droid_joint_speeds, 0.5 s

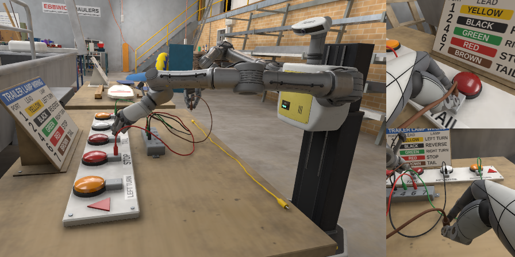R joints 94 87 -91 128 -122 42 -67, 557 -200 117, 19 56 -80, 95 -32 0, 2, tips 16 36 134, 18 61 136, 7 48 68, -11 46 60. L joints 94 17 -89 35 -119 54 -67, 908 -3 63, 45 -37 -81, -65 -76 -2, 0, tips 16 -38 135, 17 -61 136, 7 -48 68, -11 -47 60. Torso joints 526. Base. Camera 909 984 370, -29 -91 -29, -96 28 5

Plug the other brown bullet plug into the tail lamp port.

[0.00, 0.00, 0.00, -0.01, 0.00, 0.00, 0.00, 1.00, 0.001, 0.000, 0.002, 0.000, 0.000, 0.000, 0.000, 0.000, 0.000, 0.000, 0.000, 0.000, -0.02, -0.02, 0.00, -0.03, -0.01, -0.02, 0.00, 1.00, 0.000, 0.000, 0.000, 0.000, 0.000, 0.000, 0.000, 0.000, 0.000, 0.000, 0.000, 0.000, 0.000, 0.000, 0.000, 0.000]
